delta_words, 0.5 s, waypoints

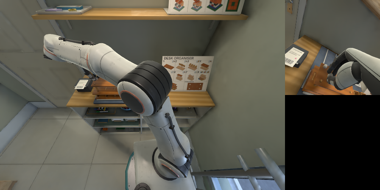R -331 430 524, 0 100 1, 17 -1 99, 8, tips 21 51 177, 34 79 178, 9 82 178, -15 61 80, -31 59 72. Base. Camera 655, 0 77 64, 100 0 0

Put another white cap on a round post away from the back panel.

R left 20 down 16 near 18 tipnear 1 close 8t500511497i499497498m500494497r500500500l501500500 B500500500
